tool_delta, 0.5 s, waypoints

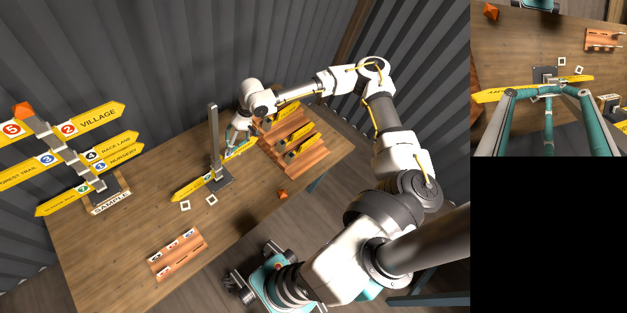R 9 851 572, -23 96 -17, -96 -25 -11, 0, tips 0 -5 199, 5 3 199, -8 5 199. Base. Camera 1104, 3 84 53, 100 -3 0

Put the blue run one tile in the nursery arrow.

R473512498500500500505t500511496i486492493m516490493 B500500500
